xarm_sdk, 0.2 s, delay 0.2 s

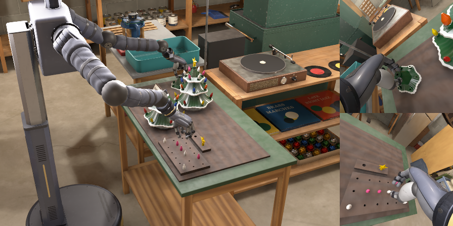R 493 -398 921, 0 0 -100, 93 -38 0, 19, tips 15 30 125, 24 64 126, 6 64 125, -10 40 66, -21 39 59. L 734 244 881, 0 1 -100, -100 -2 0, 16, tips 15 -30 124, 24 -62 125, 6 -61 125, -10 -40 66, -21 -39 60. Base. Camera -143 -1928 2037, 30 80 -52, 94 -35 -1
right.set_servo_cartesian([493.0, -397.9, 921.4, -180.0, 0.3, 67.9])
right.set_gripper_position(164)
right.move_thumb(15.0, 30.1, 124.8)
right.move_index(24.1, 63.8, 125.9)
right.move_middle(6.1, 63.6, 125.4)
right.move_ring(-9.8, 40.0, 66.0)
right.move_little(-21.3, 38.6, 59.0)
left.set_servo_cartesian([734.4, 244.4, 880.6, -179.9, 0.3, -88.6])
left.set_gripper_position(143)
left.move_thumb(15.0, -30.4, 124.3)
left.move_index(23.8, -62.2, 125.1)
left.move_middle(6.4, -60.9, 125.1)
left.move_ring(-10.0, -40.0, 66.3)
left.move_little(-21.4, -38.7, 59.7)
base.move(0.0, 0.0, 0.0)

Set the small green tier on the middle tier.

right.set_servo_cartesian([492.9, -397.8, 921.5, -180.0, 0.3, 67.9])
right.set_gripper_position(167)
right.move_thumb(15.1, 29.7, 124.8)
right.move_index(24.0, 64.3, 125.9)
right.move_middle(6.1, 64.0, 125.5)
right.move_ring(-9.9, 40.1, 65.5)
right.move_little(-20.7, 38.8, 58.5)
left.set_servo_cartesian([734.0, 244.0, 897.3, -179.9, 0.3, -88.9])
left.set_gripper_position(0)
left.move_thumb(15.8, -44.2, 120.9)
left.move_index(22.6, -55.0, 123.2)
left.move_middle(5.8, -55.5, 122.5)
left.move_ring(-10.0, -40.0, 60.8)
left.move_little(-20.5, -40.1, 55.7)
